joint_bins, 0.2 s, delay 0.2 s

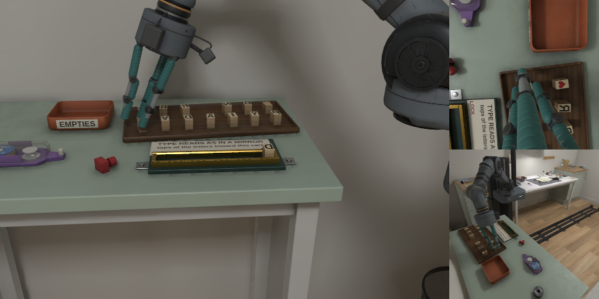R joints 28 21 44 79 10 56 -119, 593 -389 36, 37 6 -93, 60 -78 19, 29. Torso joints 695. Camera 516 408 342, -11 -89 -43, -99 11 2

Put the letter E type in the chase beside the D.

129 127 122 127 123 136 130 50 128
